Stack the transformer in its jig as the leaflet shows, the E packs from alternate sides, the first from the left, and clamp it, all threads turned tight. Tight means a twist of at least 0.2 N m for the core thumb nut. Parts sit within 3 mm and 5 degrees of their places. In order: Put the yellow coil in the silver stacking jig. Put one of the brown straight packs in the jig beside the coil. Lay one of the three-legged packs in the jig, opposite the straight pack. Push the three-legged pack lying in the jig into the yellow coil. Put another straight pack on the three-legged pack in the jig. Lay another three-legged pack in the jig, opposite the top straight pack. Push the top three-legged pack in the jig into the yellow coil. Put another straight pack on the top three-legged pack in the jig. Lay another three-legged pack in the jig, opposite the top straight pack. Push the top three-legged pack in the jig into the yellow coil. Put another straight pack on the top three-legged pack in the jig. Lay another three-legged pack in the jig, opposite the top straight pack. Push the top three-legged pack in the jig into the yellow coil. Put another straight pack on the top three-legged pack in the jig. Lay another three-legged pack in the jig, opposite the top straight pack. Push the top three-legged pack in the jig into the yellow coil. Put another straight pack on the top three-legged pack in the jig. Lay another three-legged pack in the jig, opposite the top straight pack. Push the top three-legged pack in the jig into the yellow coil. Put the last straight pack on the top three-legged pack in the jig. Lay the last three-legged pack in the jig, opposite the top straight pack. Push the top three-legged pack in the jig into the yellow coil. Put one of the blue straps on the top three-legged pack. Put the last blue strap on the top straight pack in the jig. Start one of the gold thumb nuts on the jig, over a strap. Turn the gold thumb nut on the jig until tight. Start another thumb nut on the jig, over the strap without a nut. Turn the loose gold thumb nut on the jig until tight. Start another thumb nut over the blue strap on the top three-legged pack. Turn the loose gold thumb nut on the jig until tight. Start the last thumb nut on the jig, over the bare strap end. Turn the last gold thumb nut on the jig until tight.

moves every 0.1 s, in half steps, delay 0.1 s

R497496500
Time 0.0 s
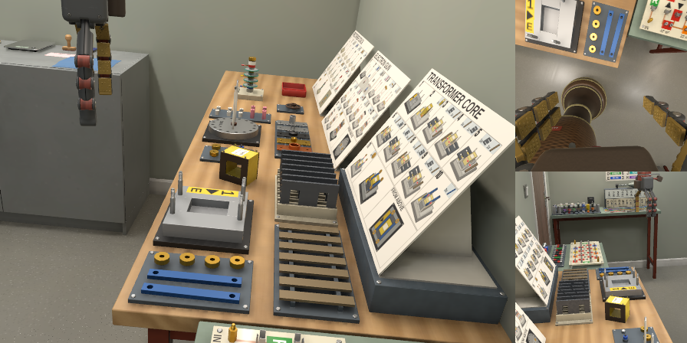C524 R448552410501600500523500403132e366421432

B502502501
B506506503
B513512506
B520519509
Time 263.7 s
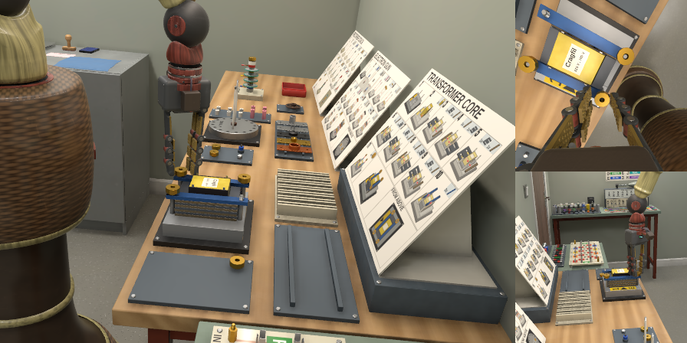C524 R471599473500600500411500455032e422439490

R496488502500478500500
R499480502500452500500
R499484502501420498500
R497492500500396500500
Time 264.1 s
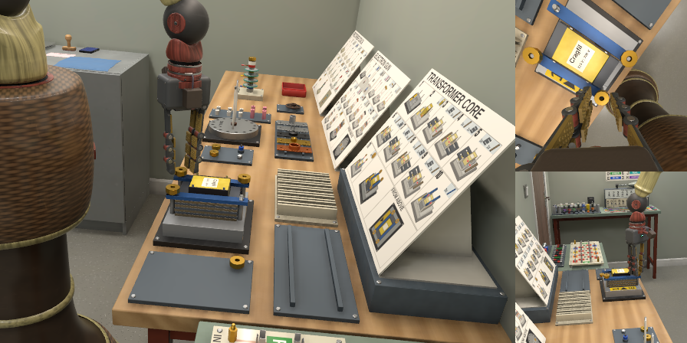C524 R471597473500600500420500441032e421438490

R497498500500386500500
R497498500500384500500
R497498500502382501500
R496496502502382501500
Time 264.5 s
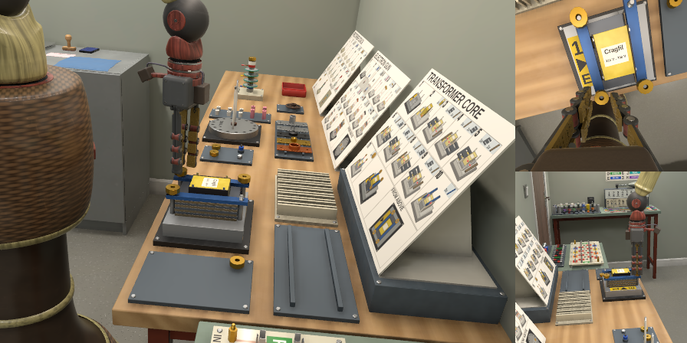C524 R471597473500600500485500401032e421437491

R497496500501382498500
R497496500501382498500
R497496500500382500500
R499496502500382500500
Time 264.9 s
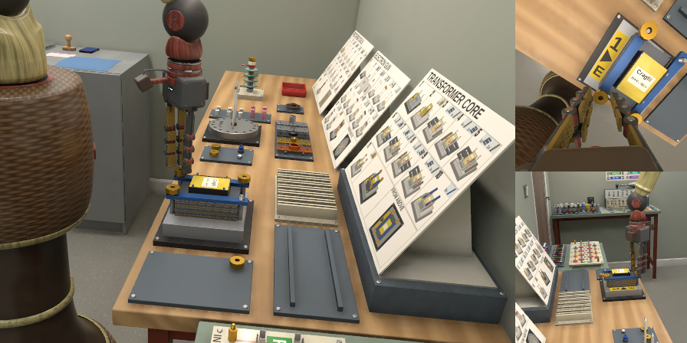C524 R471597473500600500564500423032e421437490

R497498503500382500500
R496498502500382500500
R497498500500384500500
R497496500503384500500
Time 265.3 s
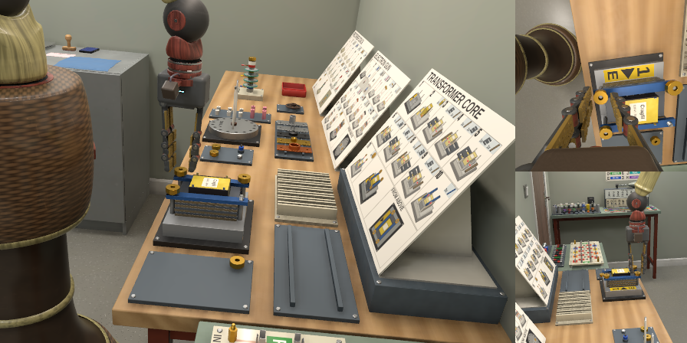C524 R471597473500600500600500498032e421437491

R499498502503382500500
R499500502501386498500
R497506500500414500500
R496508502500446500483
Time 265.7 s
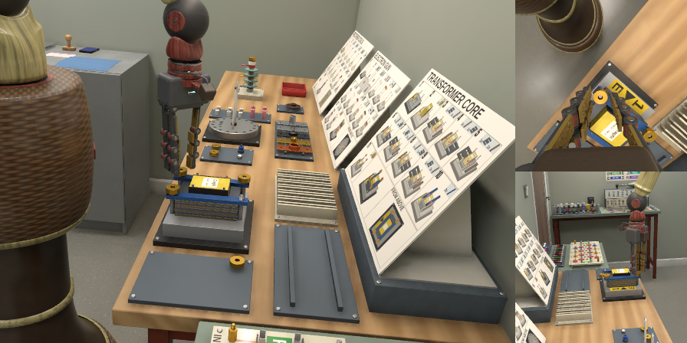C524 R471597473500600500569500572032e421438490

R497506500500474500500
R499500502
hold
hold
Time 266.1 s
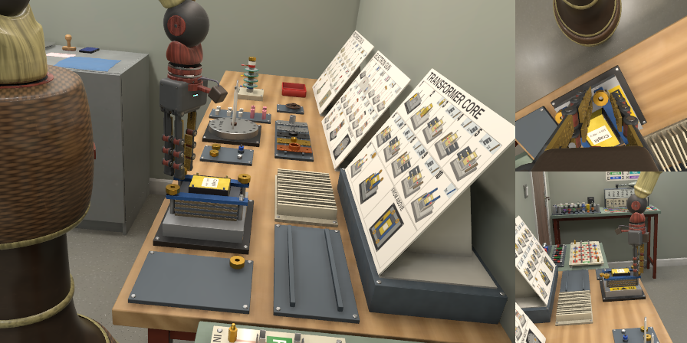C524 R471599473500600500548500587031e422439490

hold
hold
hold
R499496502500508500500
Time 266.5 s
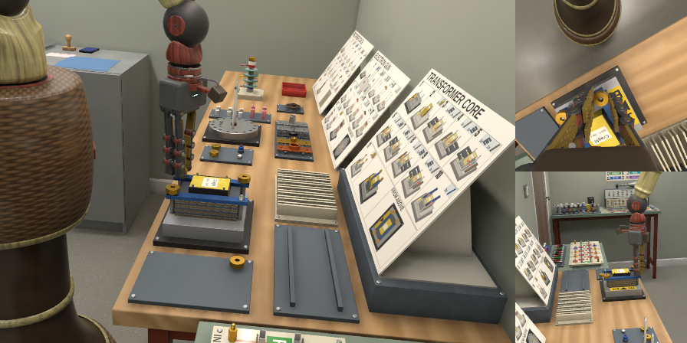C524 R471599473500600500549500587024e422439490

R499496502498546499500
R499496502498588499500
R499496502498610499500
R499496502500616500500
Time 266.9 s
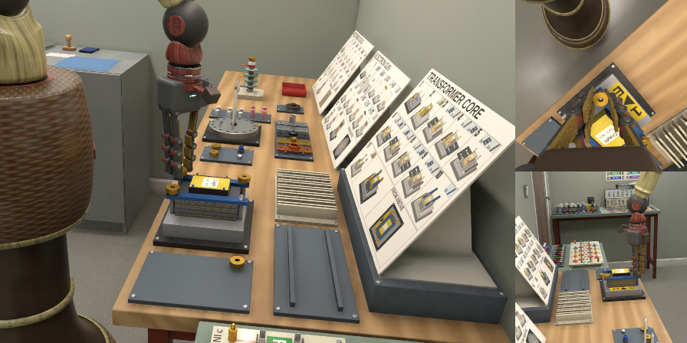C524 R471599473500600500573500568024e422439490

R499496502500616500500
R499496502498616499500
R499496502498616499500
R499496502500616500500
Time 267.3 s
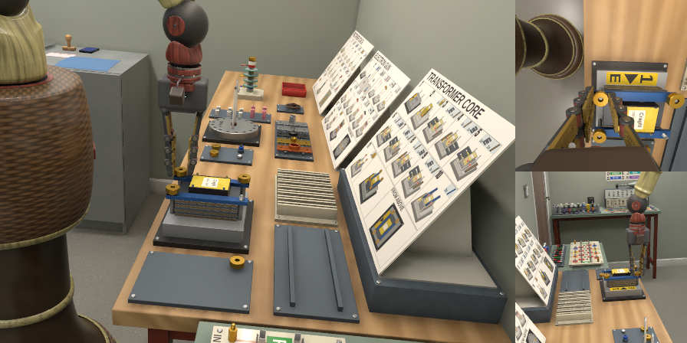C524 R471599473500600500600500493024e422439490

R499496502500618500500
R499496502500618500500
R499496502498616499500
R497496503498616499500
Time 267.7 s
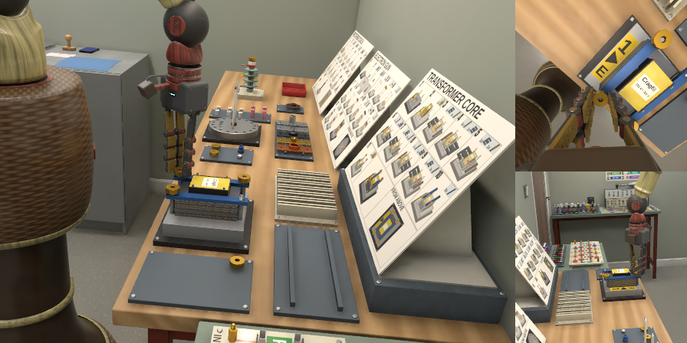C524 R471599473500600500562500421024e422439490

R497496503498616499500
R497496503500616500500
R497496503500616500500
R497496503498616499500
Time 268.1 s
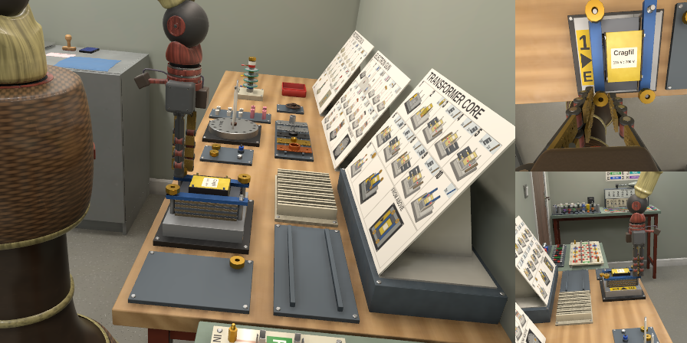C524 R471599473500600500484500401024e422439490

R500496503498618499500
R500496503498610499500
R500496503500570500500
R500496503500528500500
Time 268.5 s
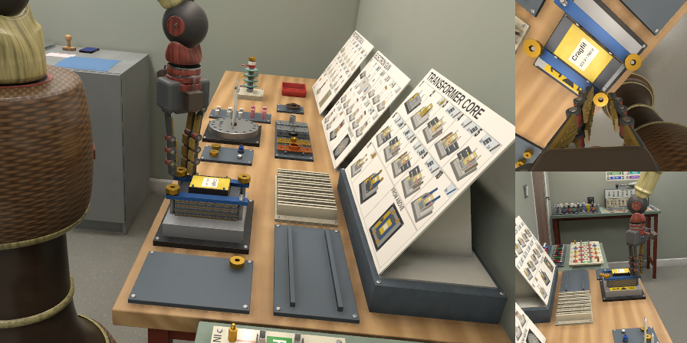C524 R471599473500600500417500444024e422439490

hold
hold
R500496503501500498510
R500496503501500498508
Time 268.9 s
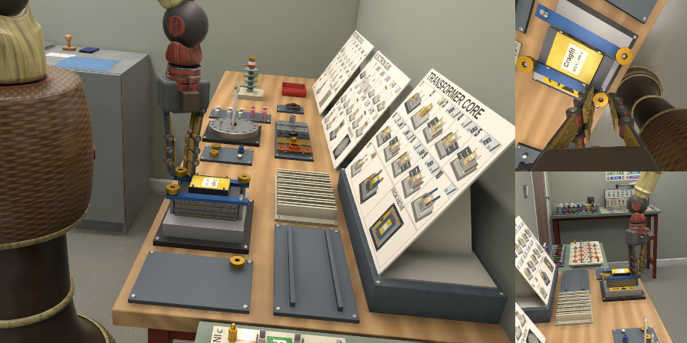C524 R471599473500600500411499455024e422439490

hold
hold
hold
R497498500500500500500
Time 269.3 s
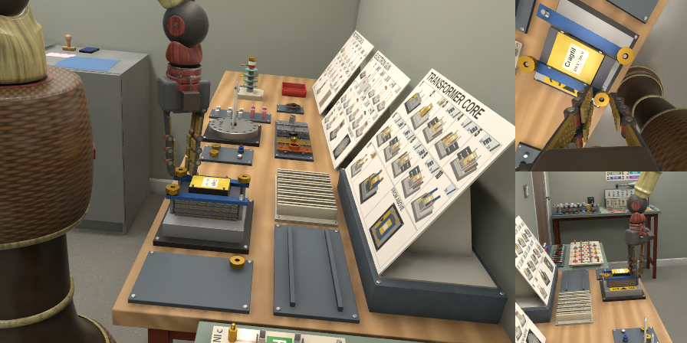C524 R471599473500600500411500455032e422439490

R496496499500496500500
R496488499500476500500
R496480502500452500500
R497484503500420500500
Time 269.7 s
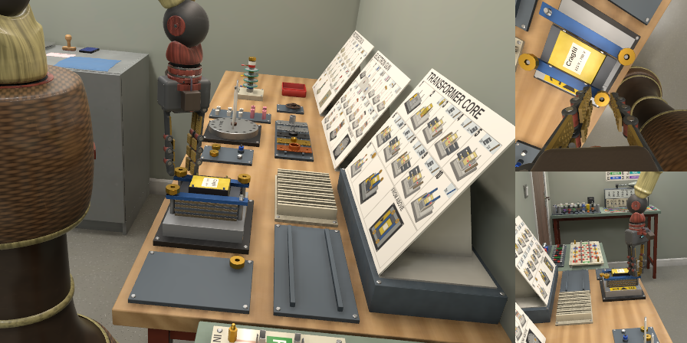C524 R471598473500600500414500449032e422439490

R496492502500396500500
R497498500500386500500
R497498500502384501500
R497496500502382501500
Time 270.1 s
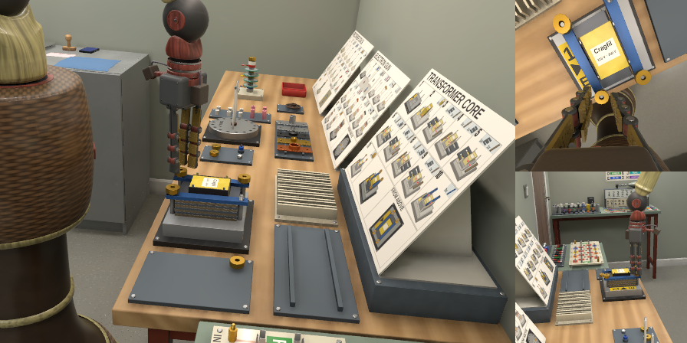C524 R471597473500600500465500406032e421437491

R497496500501382498500
R499496502501382498500
R496498502500382500500
R499496502500382500500
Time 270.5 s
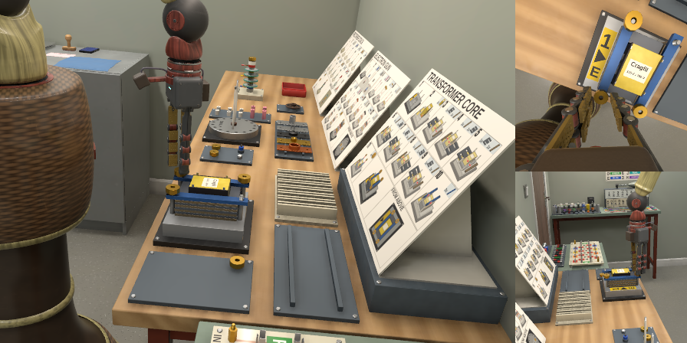C524 R471597473500600500547500412032e421437490

R497498500500382500500
R497496500501382498500
R496498502502382501500
R499496502500382500500
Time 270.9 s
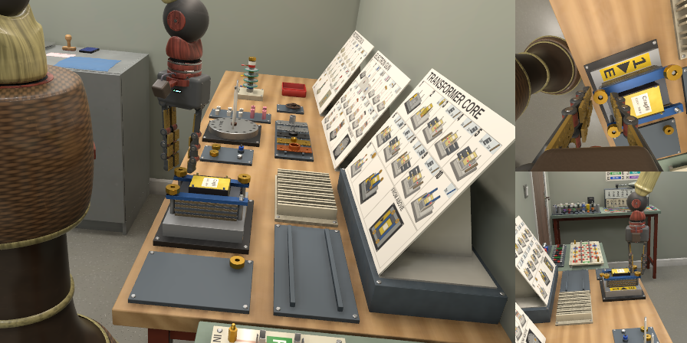C524 R471597473500600500597500477032e421437490

R499496502500382500500
R497498500501384498500
R496500502503388500500
R497506500500414500500
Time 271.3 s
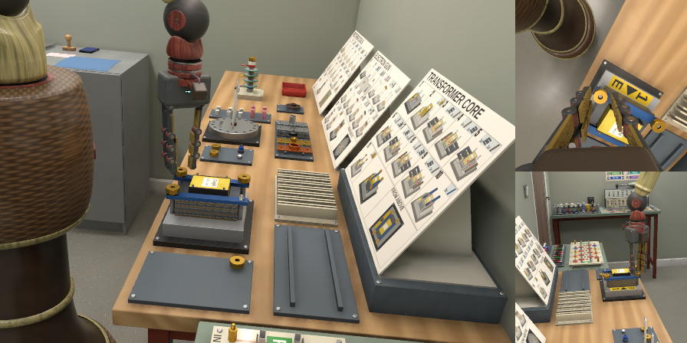C524 R471597473500600500582500557032e421437490

R499510502500446500484
R499508502500474500500
R497500500
hold
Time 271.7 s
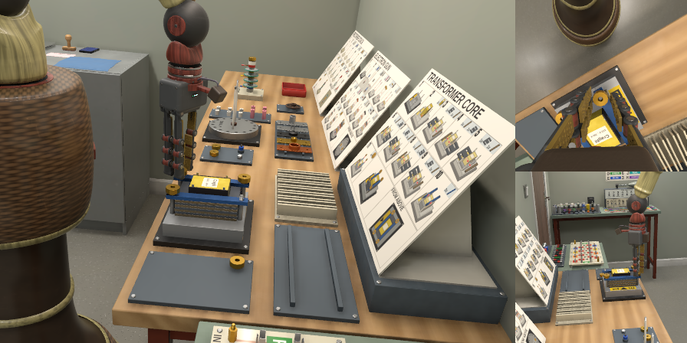C524 R471599473499600500549500587032e423439490

hold
hold
hold
hold
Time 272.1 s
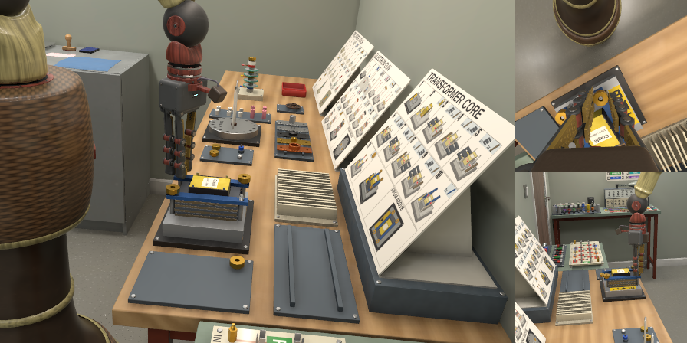C524 R471599473500600500549500587025e422439490

R497496500500508500500
R497496500500546500500
R497496500500588500500
R497496500498610499500
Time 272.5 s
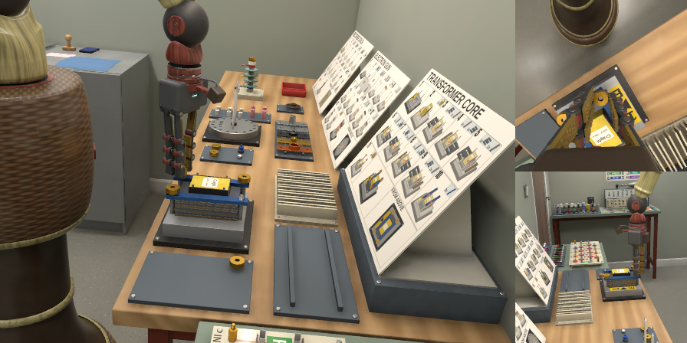C524 R471599473500600500559500580024e422439490

R499496502498614499500
R499496502499614502500
R497496503500616500500
R497496503500616500500
